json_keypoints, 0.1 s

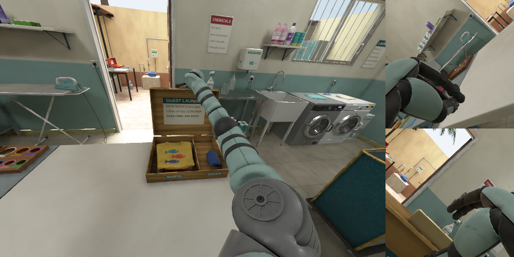R 654 -660 1231, 49 -41 -77, 59 -49 64, 64, tips 13 2 105, 18 79 106, 3 77 105. L 384 249 914, 56 -10 -82, -81 15 -57, 0, tips 11 -41 100, 21 -40 103, 2 -39 105. Base. Head -49 29. Camera 101 -69 1427, 53 -66 -53, -75 -66 7
{"right": {"points": [595.3, -611.2, 1323.0, 629.8, -639.5, 1204.0, 679.0, -680.8, 1257.4], "thumb": [12.5, 1.9, 104.6], "index": [17.6, 79.3, 105.6], "middle": [3.5, 76.8, 105.4]}, "left": {"points": [316.6, 261.0, 1012.1, 375.9, 250.3, 907.9, 392.1, 247.4, 919.3], "thumb": [11.5, -40.8, 100.3], "index": [20.7, -40.1, 103.4], "middle": [2.5, -39.3, 104.9]}, "base": [0.0, 0.0, 0.000], "head": [-0.852, 0.498]}

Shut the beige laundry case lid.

{"right": {"points": [595.2, -611.1, 1321.9, 630.5, -640.5, 1204.0, 677.8, -680.2, 1255.5], "thumb": [12.5, 6.4, 104.6], "index": [17.6, 78.4, 105.7], "middle": [3.5, 75.3, 105.4]}, "left": {"points": [316.6, 261.1, 1012.1, 375.9, 250.2, 907.9, 392.1, 247.3, 919.3], "thumb": [6.4, -36.7, 101.0], "index": [21.1, -39.5, 103.0], "middle": [1.9, -41.2, 105.8]}, "base": [0.1, 0.0, 0.000], "head": [-0.849, 0.499]}
